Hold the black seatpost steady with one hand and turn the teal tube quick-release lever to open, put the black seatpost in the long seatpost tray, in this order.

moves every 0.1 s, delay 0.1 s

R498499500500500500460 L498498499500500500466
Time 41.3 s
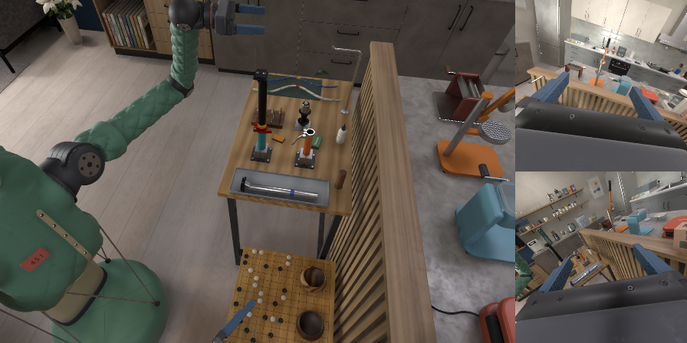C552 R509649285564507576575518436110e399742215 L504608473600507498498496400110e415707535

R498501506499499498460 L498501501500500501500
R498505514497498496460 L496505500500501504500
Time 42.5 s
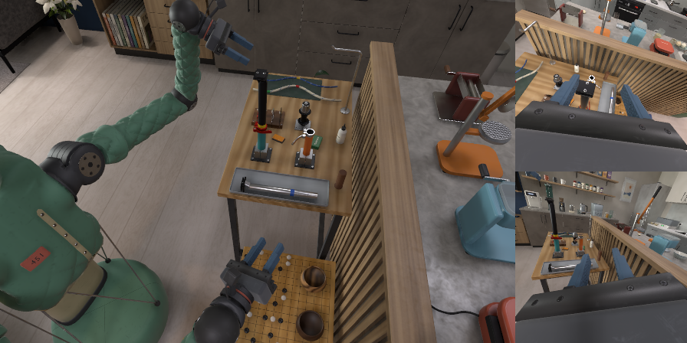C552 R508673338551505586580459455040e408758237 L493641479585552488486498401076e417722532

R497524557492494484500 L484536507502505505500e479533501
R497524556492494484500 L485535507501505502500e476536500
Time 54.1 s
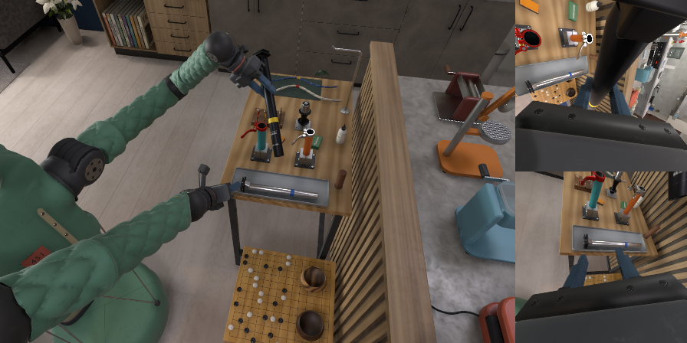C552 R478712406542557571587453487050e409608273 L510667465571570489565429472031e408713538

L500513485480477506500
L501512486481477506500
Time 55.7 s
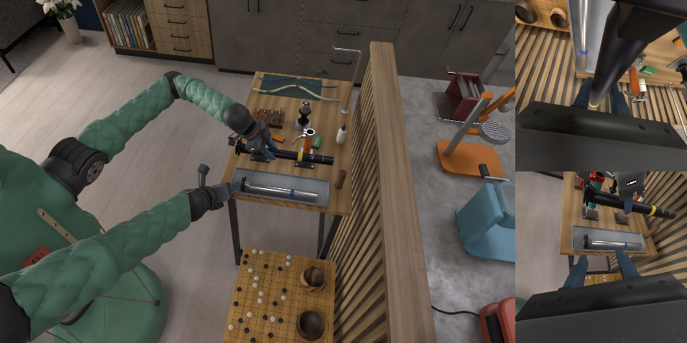C552 R477712406542557571587452487050e408608273 L515721445559581499518488598031e407710539

L498549502
L498537501
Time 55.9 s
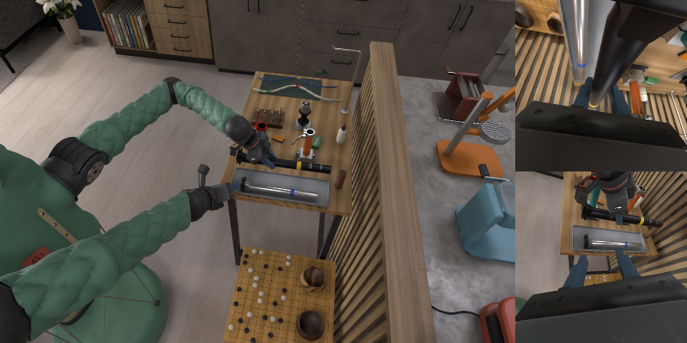C552 R477712406542557571587452487050e409608273 L515734446558581500517488598031e404718539

L498524500
L498509500
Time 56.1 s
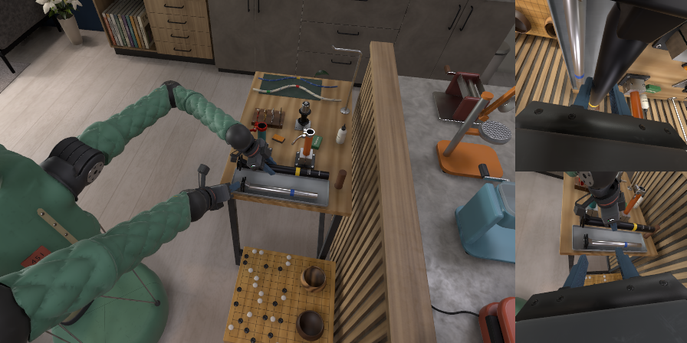C552 R477712406542557571587452487050e409608273 L515742446558581500517488598031e402722539

L498501500
hold
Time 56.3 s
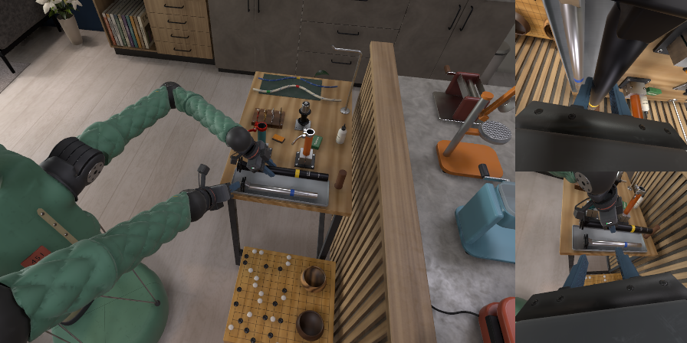C552 R477712406542557571587452487050e409608273 L515744446558581500517488598031e401724538

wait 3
R499499500
R498500500
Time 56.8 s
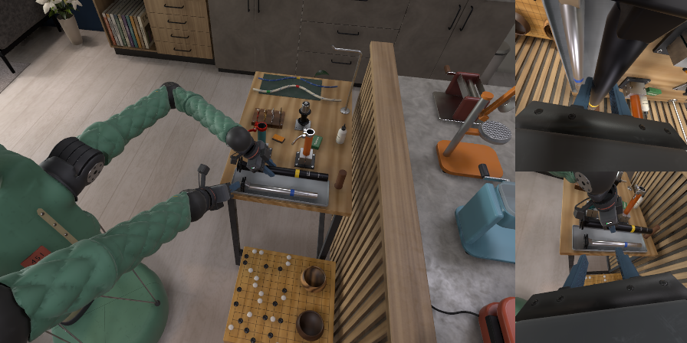C552 R477712406542557571587452487050e409608273 L515744446558581500517488598031e401724538

hold
hold
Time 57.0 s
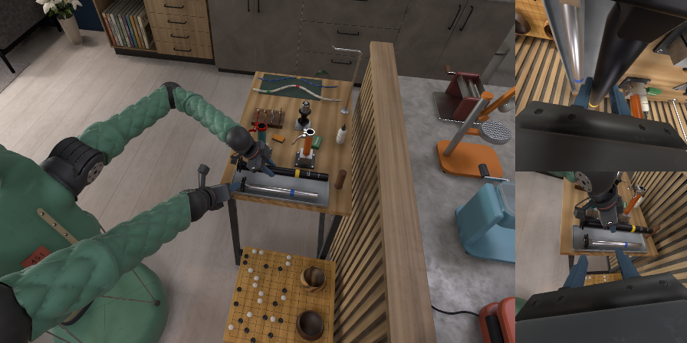C552 R477713406542557571587452487050e409608273 L515744446558581500517488598031e401724538

R499498499
L498498500
L498502500
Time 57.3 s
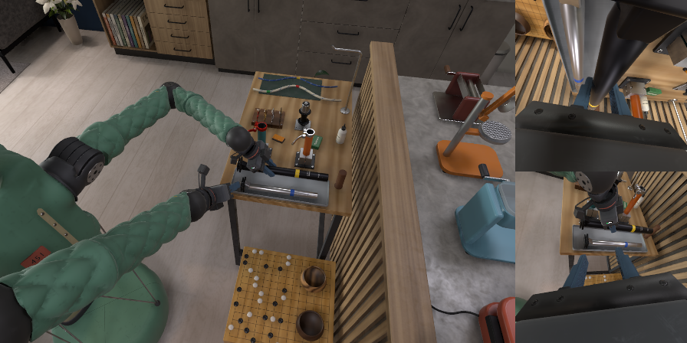C552 R477712406542557571587452487050e409608273 L515744446558581500517488598031e401724538

L497506501499500499500e497502500
L496513502499500500500e495506500
